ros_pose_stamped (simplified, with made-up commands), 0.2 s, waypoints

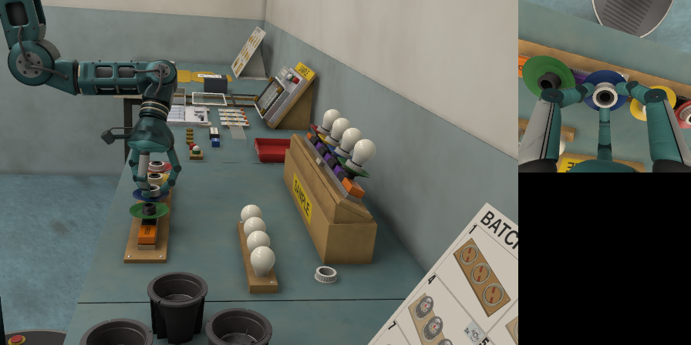R 382 -14 876, 0 -1 -100, 9 100 -1, 38, tips 0 -27 152, 24 14 152, -24 14 152. Base. Camera 643 -1067 1318, -2 94 -34, 100 5 7
pose: {position: {x: 0.3822, y: -0.0141, z: 0.8762}, orientation: {x: -0.043, y: -0.999, z: 0.005, w: 0.002}}
gripper: {position: 0.0380}
thumb: {thumb_x: 0.0000, thumb_y: -0.0265, thumb_z: 0.1520}
index: {index_x: 0.0240, index_y: 0.0139, index_z: 0.1522}
middle: {middle_x: -0.0240, middle_y: 0.0138, middle_z: 0.1515}
base: {forward: 0.0000, left: 0.0000, turn_left: 0.000}

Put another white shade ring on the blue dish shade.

pose: {position: {x: 0.3821, y: -0.0141, z: 0.8778}, orientation: {x: -0.043, y: -0.999, z: 0.006, w: 0.010}}
gripper: {position: 0.0426}
thumb: {thumb_x: 0.0000, thumb_y: -0.0306, thumb_z: 0.1521}
index: {index_x: 0.0272, index_y: 0.0157, index_z: 0.1522}
middle: {middle_x: -0.0275, middle_y: 0.0158, middle_z: 0.1516}
